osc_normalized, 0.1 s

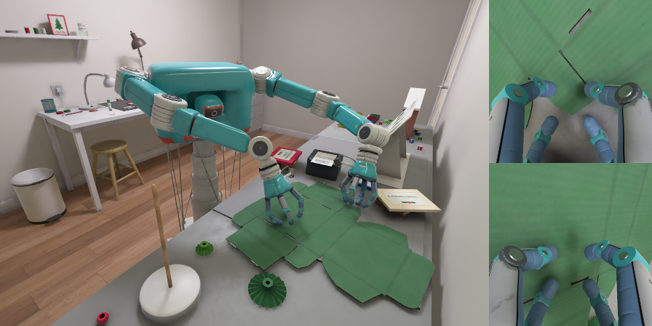R 634 70 31, 49 22 -84, 83 -42 37, 42, tips 0 -27 123, 28 0 123, 0 29 123, -28 0 123. L 650 309 33, 26 -37 -89, -93 -34 -12, 44, tips 0 28 123, 28 0 123, 0 -29 123, -29 0 123. Base. Camera 1085 -283 464, -82 38 -43, 42 91 2

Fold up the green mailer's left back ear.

[-0.002, 0.003, -0.005, 0.000, 0.000, 0.000, 0.32, 0.000, 0.000, 0.000, 0.000, 0.000, 0.000, 0.000, 0.000, 0.000, 0.000, 0.000, 0.000, -0.002, -0.007, -0.006, 0.000, 0.000, 0.000, 0.31, 0.000, 0.000, 0.000, 0.000, 0.000, 0.000, 0.000, 0.000, 0.000, 0.000, 0.000, 0.000, 0.000, 0.000, 0.000]
